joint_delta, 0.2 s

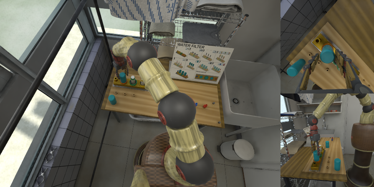R joints -31 50 25 59 0 45 169, 656 374 147, 0 0 -100, 66 -75 0, 62. Torso joints 400. Base. Camera 43 201 1069, 44 2 -90, 5 -100 0

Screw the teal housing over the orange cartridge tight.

R500500500500500500499500 B500500500
